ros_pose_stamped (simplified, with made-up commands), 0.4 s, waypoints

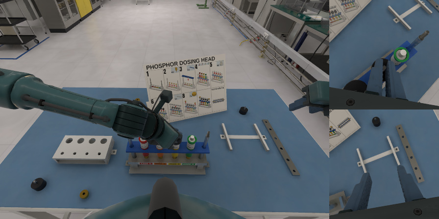R 431 -399 303, 50 -9 -86, -17 -98 0, 44. L 408 -36 214, 41 -52 -75, -78 -62 0, 7. Base. Head 0 45. Camera 109 0 612, 71 0 -70, 0 -100 0
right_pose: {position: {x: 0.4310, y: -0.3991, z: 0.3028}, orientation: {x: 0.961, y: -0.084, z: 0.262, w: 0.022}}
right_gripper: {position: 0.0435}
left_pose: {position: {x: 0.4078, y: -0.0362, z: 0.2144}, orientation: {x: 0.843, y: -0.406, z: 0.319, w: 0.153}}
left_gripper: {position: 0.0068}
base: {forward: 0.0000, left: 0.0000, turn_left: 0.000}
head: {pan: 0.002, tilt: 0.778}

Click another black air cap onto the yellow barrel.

right_pose: {position: {x: 0.4324, y: -0.3993, z: 0.3025}, orientation: {x: 0.961, y: -0.084, z: 0.261, w: 0.022}}
left_pose: {position: {x: 0.4084, y: -0.0349, z: 0.2197}, orientation: {x: 0.847, y: -0.405, z: 0.311, w: 0.148}}
left_gripper: {position: 0.0000}
base: {forward: 0.0000, left: -0.0001, turn_left: 0.000}
